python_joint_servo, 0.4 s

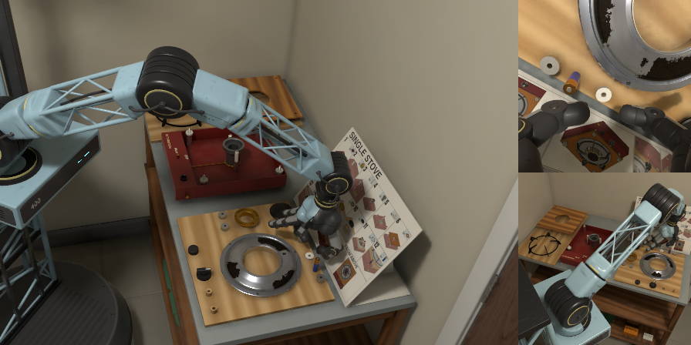R joints -6 56 18 74 -16 55 -134, 829 236 61, -7 2 -100, -94 35 7, 32, tips 0 -29 158, 30 122 159, 0 27 161, -30 122 159. Torso joints 483. Base. Camera 999 -851 1247, -23 72 -65, 93 37 8
arm.servo_j([-0.099, 0.985, 0.323, 1.290, -0.276, 0.967, -2.332])
arm.gripper.move(0.032)
arm.move_thumb(0.000, -0.029, 0.158)
arm.move_index(0.030, 0.122, 0.159)
arm.move_middle(0.000, 0.027, 0.161)
arm.move_ring(-0.030, 0.122, 0.159)
torso.move(0.483)
base.move(0.000, 0.000, 0.000)

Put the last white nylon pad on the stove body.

arm.servo_j([-0.102, 0.998, 0.320, 1.294, -0.282, 0.949, -2.328])
arm.gripper.move(0.033)
arm.move_index(0.030, 0.126, 0.156)
arm.move_ring(-0.030, 0.125, 0.156)
